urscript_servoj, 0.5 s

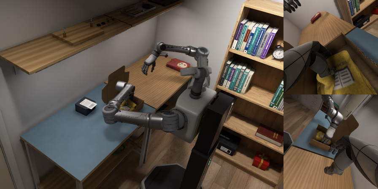R joints 71 86 -59 107 124 -65 -42, 585 -335 1012, 0 0 -100, 25 97 1, 58, tips 13 14 134, 25 88 136, 7 88 136, -12 88 132. L joints 71 30 -71 98 82 -56 -12, 597 -83 828, 0 5 -100, -1 100 5, 26, tips 15 -30 134, 25 -72 135, 7 -72 136, -12 -72 131. Torso joints 648. Base. Camera -305 1283 2161, 40 -69 -60, -82 -56 10
servoj([1.2374, 1.4955, -1.0287, 1.8658, 2.1727, -1.1277, -0.7287]) # right
rq_move(113) # right
set_thumb([0.013, 0.014, 0.134]) # right
set_index([0.025, 0.088, 0.136]) # right
set_middle([0.007, 0.088, 0.136]) # right
set_ring([-0.012, 0.088, 0.132]) # right
servoj([1.2381, 0.5264, -1.2362, 1.7051, 1.4362, -0.9776, -0.2119]) # left
rq_move(191) # left
set_thumb([0.015, -0.030, 0.134]) # left
set_index([0.025, -0.072, 0.135]) # left
set_middle([0.007, -0.072, 0.136]) # left
set_ring([-0.012, -0.072, 0.131]) # left
set_torso([0.648])
set_base([0.000, 0.000, 0.0000])

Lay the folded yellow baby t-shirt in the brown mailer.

servoj([1.0982, 0.5837, -1.1123, 1.7498, 1.5162, -0.8009, -0.3682]) # left
rq_move(172) # left
set_thumb([0.014, -0.026, 0.134]) # left
set_index([0.025, -0.076, 0.135]) # left
set_middle([0.007, -0.075, 0.136]) # left
set_ring([-0.012, -0.076, 0.131]) # left
set_base([0.000, 0.000, -0.0005])
